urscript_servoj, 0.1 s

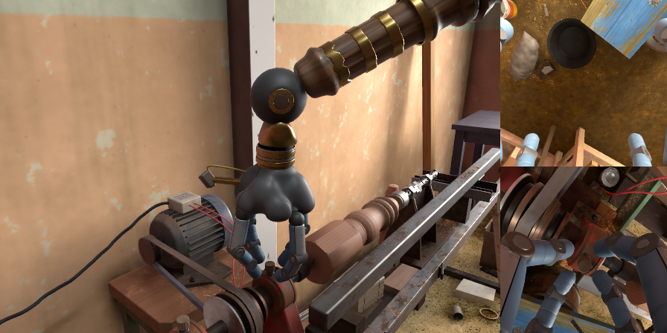R joints 59 47 -82 39 52 -59 148, 636 -639 821, 4 -5 -100, -94 -34 -2, 40, tips 0 -29 178, 30 0 179, 0 30 179, -29 0 179. L joints 28 38 -80 99 41 -98 83, 586 -33 1054, 1 -10 -100, -92 -38 3, 195, tips 0 110 179, 110 0 179, 0 -110 179, -110 0 179. Torso joints 645. Camera 802 -101 1171, -23 -92 -30, -97 25 -3
servoj([1.0309, 0.8189, -1.4370, 0.6823, 0.9100, -1.0255, 2.5758]) # right
rq_move(203) # right
set_thumb([0.000, -0.029, 0.178]) # right
set_index([0.030, 0.000, 0.179]) # right
set_middle([0.000, 0.030, 0.179]) # right
set_ring([-0.029, 0.000, 0.179]) # right
servoj([0.4896, 0.6662, -1.3958, 1.7254, 0.7159, -1.7062, 1.4401]) # left
rq_move(0) # left
set_thumb([0.000, 0.110, 0.179]) # left
set_index([0.110, 0.000, 0.179]) # left
set_middle([0.000, -0.110, 0.179]) # left
set_ring([-0.110, 0.000, 0.179]) # left
set_torso([0.645])

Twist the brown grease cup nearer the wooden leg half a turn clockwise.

servoj([1.0475, 0.8162, -1.4434, 0.7080, 0.9002, -1.0356, 2.5862]) # right
set_thumb([0.000, -0.030, 0.178]) # right
set_index([0.031, 0.000, 0.178]) # right
set_middle([0.000, 0.030, 0.178]) # right
set_ring([-0.030, 0.001, 0.179]) # right
